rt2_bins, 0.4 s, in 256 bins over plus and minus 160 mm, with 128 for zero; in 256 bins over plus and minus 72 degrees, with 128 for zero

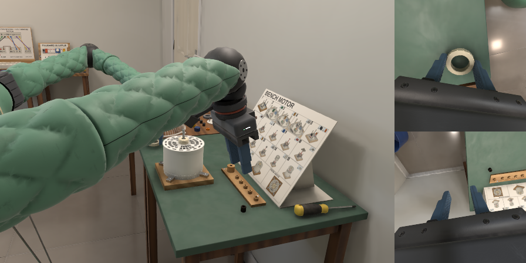R 745 -372 240, 26 5 -96, -18 98 1, 40. L 615 300 26, 0 0 -100, -92 40 0, 53. Camera 511 -947 540, 21 91 -35, 98 -22 3

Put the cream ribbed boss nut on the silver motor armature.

0 127 128 129 128 128 128 163 136 96 182 128 128 129 155
